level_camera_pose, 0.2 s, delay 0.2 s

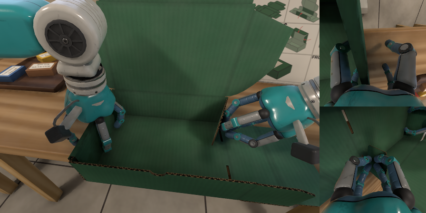R 141 241 208, -62 74 26, -22 -48 85, 11, tips 0 -13 123, 13 0 123, 0 12 123, -13 0 123. L -138 270 218, -15 99 3, -80 -10 -60, 76, tips 0 44 123, 44 0 123, 0 -45 123, -44 0 123. Base. Head 7 42. Camera 1050, 0 67 75, 100 0 0
R535560302438574526478452585011t500500500i500500500m500500500r500500500 L466567304485599503420490440076t500500500i500500500m500500500r500500500 B500500500 E500500

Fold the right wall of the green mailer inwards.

R524560308443574536492452587012m500501500 L464570305482598503422487439081i495500501m500495502
